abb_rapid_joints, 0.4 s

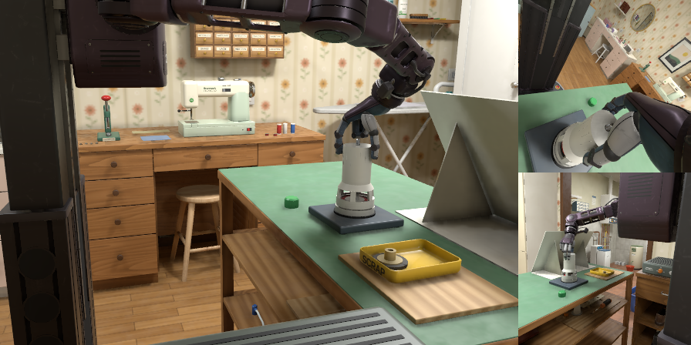R joints 86 28 -106 70 132 -72 -96, 496 -69 148, 0 0 -100, -57 82 0, 66, tips 13 0 105, 20 78 106, 5 79 105, -8 34 55, -18 33 50. Torso joints 770. Base. Camera 93 -977 334, 21 95 -23, 98 -21 0
MoveAbsJ [86.4,28.1,-106.4,69.6,132.4,-71.6,-95.8], vmax, fine, tool0;
g_MoveTo 66.3;
Set_thumb [13.0,-0.1,104.8];
Set_index [20.1,78.5,105.6];
Set_middle [5.3,79.1,105.2];
Set_ring [-8.3,33.7,55.4];
Set_little [-18.0,32.7,50.1];
Set_torso [770.5];
Set_base [0.0,0.0,0.0];

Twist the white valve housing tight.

MoveAbsJ [86.5,28.1,-106.5,69.7,132.3,-71.5,-95.6], vmax, fine, tool0;
g_MoveTo 55.4;
Set_thumb [12.1,4.9,104.8];
Set_index [20.1,71.5,105.6];
Set_middle [5.3,70.6,105.3];
Set_ring [-8.3,34.5,54.9];
Set_little [-17.9,32.7,50.1];
Set_base [-0.1,0.1,0.0];
